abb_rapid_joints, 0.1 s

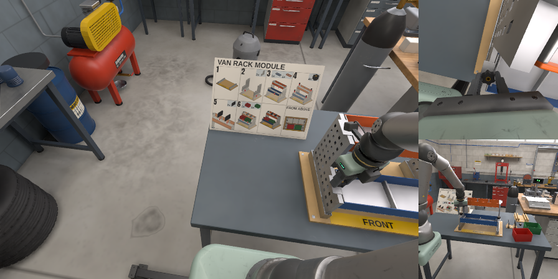R joints 96 13 70 132 -18 45 146, 335 -178 142, 0 0 -100, 36 -93 0, 30. Torso joints 588. Base. Camera 7 161 681, 62 9 -78, 14 -99 0
MoveAbsJ [95.7,13.4,70.1,131.7,-17.8,45.3,145.6], vmax, fine, tool0;
g_MoveTo 29.8;
Set_torso [588.1];
Set_base [0.0,0.0,0.0];

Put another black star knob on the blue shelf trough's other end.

MoveAbsJ [95.2,13.6,69.7,131.8,-18.0,45.0,146.4], vmax, fine, tool0;
g_MoveTo 0.0;
Set_base [0.0,-0.1,0.0];
